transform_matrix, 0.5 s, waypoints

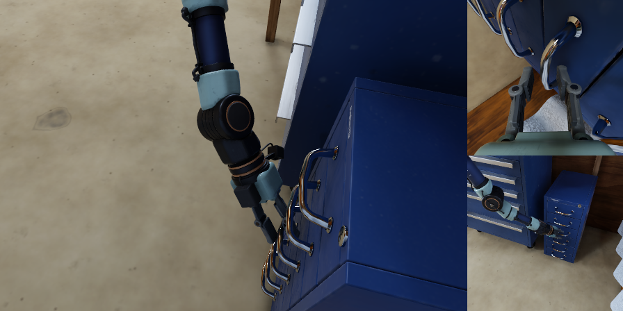R 410 291 360, 44 57 -69, -1 77 64, 34. Base. Camera 634 238 923, -54 -11 -83, -24 97 3
matrix: -0.899 -0.005 0.438 0.410 0.275 0.772 0.573 0.291 -0.342 0.635 -0.693 0.360; gripper: 0.034
base: 0.000 0.000 0.000

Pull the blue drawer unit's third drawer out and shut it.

matrix: -0.900 -0.003 0.435 0.410 0.271 0.779 0.565 0.291 -0.341 0.627 -0.701 0.358; gripper: 0.000
